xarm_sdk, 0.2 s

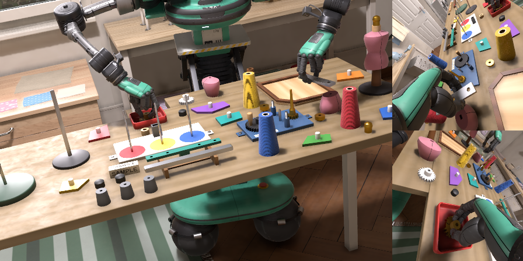R 422 -272 29, 0 0 -100, 30 95 -1, 16, tips 15 32 124, 23 63 125, 6 63 125, -10 42 56, -22 41 51. L 558 238 108, 0 0 -100, -50 86 0, 20, tips 14 -28 124, 22 -63 125, 7 -64 125, -10 -43 56, -22 -41 51. Camera 2001 -187 671, -91 4 -42, 11 98 -14
right.set_servo_cartesian([422.1, -271.9, 28.8, -179.7, -0.2, 162.7])
right.set_gripper_position(143)
right.move_thumb(15.2, 31.6, 123.8)
right.move_index(23.5, 62.6, 124.7)
right.move_middle(6.2, 63.1, 124.7)
right.move_ring(-10.3, 42.3, 56.2)
right.move_little(-21.9, 41.4, 51.3)
left.set_servo_cartesian([558.4, 238.1, 107.6, -179.9, -0.3, -149.8])
left.set_gripper_position(179)
left.move_thumb(14.5, -28.1, 123.8)
left.move_index(22.2, -63.1, 125.2)
left.move_middle(6.6, -63.6, 125.0)
left.move_ring(-10.2, -43.1, 56.0)
left.move_little(-21.8, -41.4, 50.7)

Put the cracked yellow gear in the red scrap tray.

right.set_servo_cartesian([422.0, -272.0, 28.2, -179.6, -0.2, 162.8])
right.set_gripper_position(168)
right.move_thumb(15.2, 29.6, 123.8)
right.move_index(23.5, 64.6, 124.7)
right.move_middle(6.2, 65.1, 124.7)
right.move_ring(-10.4, 41.1, 56.0)
right.move_little(-21.4, 41.1, 51.6)
left.set_servo_cartesian([558.5, 238.0, 107.8, -179.9, -0.3, -149.8])
left.set_gripper_position(50)
left.move_thumb(17.2, -54.3, 114.6)
left.move_index(20.7, -48.1, 120.1)
left.move_middle(5.9, -51.6, 120.0)
left.move_ring(-10.6, -42.6, 55.7)
left.move_little(-21.4, -41.3, 50.7)
